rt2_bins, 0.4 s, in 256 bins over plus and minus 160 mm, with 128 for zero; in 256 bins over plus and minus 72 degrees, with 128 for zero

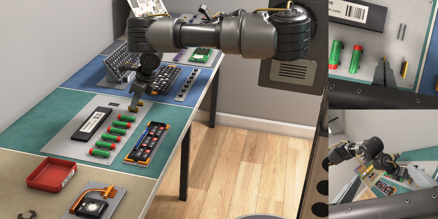R 441 -122 256, 52 85 -7, 77 -51 -39, 110. L 580 33 28, 33 2 -94, 6 -100 0, 2. Camera 25 1271 745, 29 -83 -48, -94 -34 2

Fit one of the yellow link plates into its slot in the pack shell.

0 128 128 128 128 128 128 0 119 142 147 128 128 128 255
